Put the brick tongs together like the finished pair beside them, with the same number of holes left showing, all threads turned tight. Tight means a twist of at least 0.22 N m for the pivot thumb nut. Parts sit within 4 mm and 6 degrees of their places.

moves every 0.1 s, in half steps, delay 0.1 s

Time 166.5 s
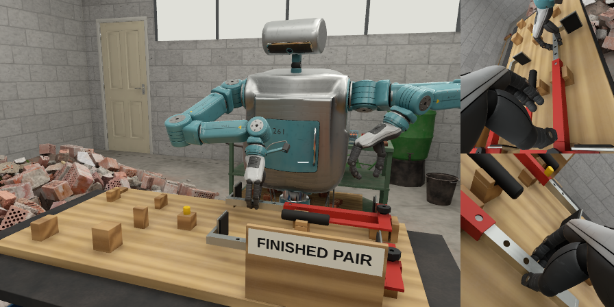C512 R522591498502600507469507405015t515532624i520561625m504561625e461546548 L593563481500600500599500517041t515481625i521425625m504426626e680512518

R543496486e539502475
R532496490e529500483
R518496494
hold
hold
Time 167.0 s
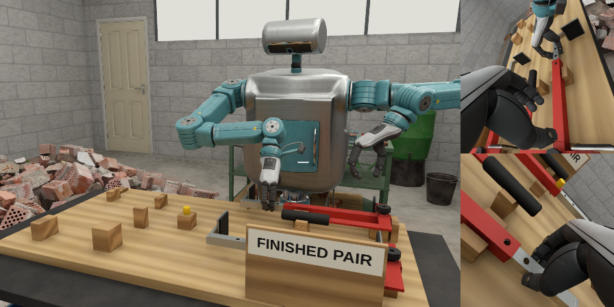C512 R532591495502600507469507405015t515532624i520561625m504561625e470546542 L593563481500600500599500517041t515481625i521425625m504426626e680512518

hold
hold
hold
hold
hold
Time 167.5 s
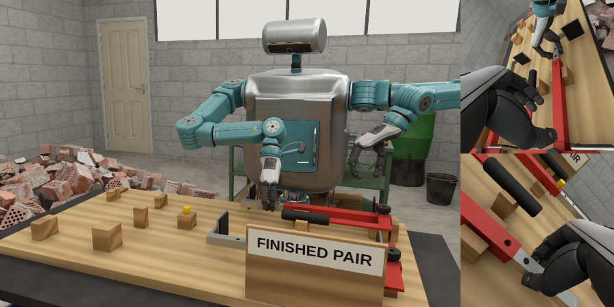C512 R532591495502600506469507405015t515532624i520561625m504561625e470546542 L593564481500600500599500517041t515481625i521425625m504426626e680512518

R500500500t501519493i500489496m500495497
Rt500507498i500496499m500498499
Rt500499500i500501500m500501500
Rt500499500
Rt500499500i500502500m500502500
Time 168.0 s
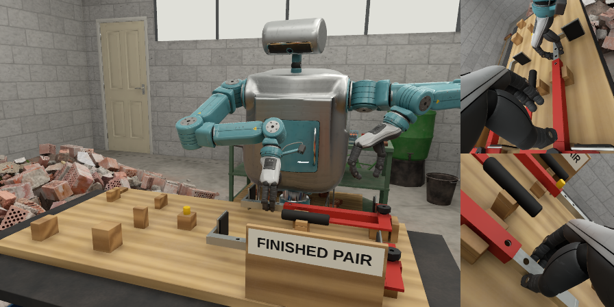C512 R532591495503600506469507405018t515530625i521562625m504562625e470546542 L593563482500600500599500517041t515481625i521425625m504426626e680512518

Rt500499500i500503500m500503500
Rt500495499i500506500m500506500
Rt500493499i500506500m500506500
Rt500496500
hold
